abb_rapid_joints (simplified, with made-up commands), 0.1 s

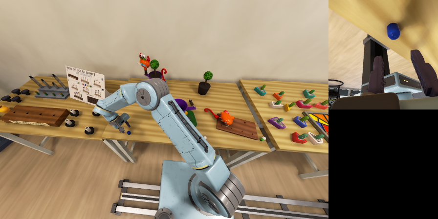R joints -45 55 30 81 -47 82 -3, 320 480 74, -14 -27 -95, 86 -50 1, 39. Torso joints 511. Base. Camera 16 192 693, 63 6 -78, 10 -100 0
MoveAbsJ [-44.9,54.8,29.6,81.1,-47.5,82.0,-3.4], v10, fine, tool0;
g_MoveTo 39.3;
Set_torso [511.2];
Set_base [0.0,0.0,0.0];

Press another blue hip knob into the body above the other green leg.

MoveAbsJ [-44.9,56.3,29.4,81.3,-47.3,79.7,-2.6], v150, fine, tool0;
Set_base [0.0,-0.2,0.0];
